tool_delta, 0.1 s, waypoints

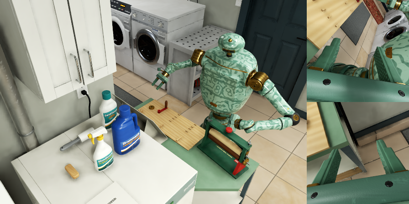R 28 1223 1798, -64 65 -41, -55 -1 84, 62. L 473 1148 1283, -67 34 66, 38 -61 70, 59. Base. Camera 2098, 1 61 79, 100 -1 0

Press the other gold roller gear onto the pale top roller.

R499500500500500500500 L542544565496497507500 B500500500
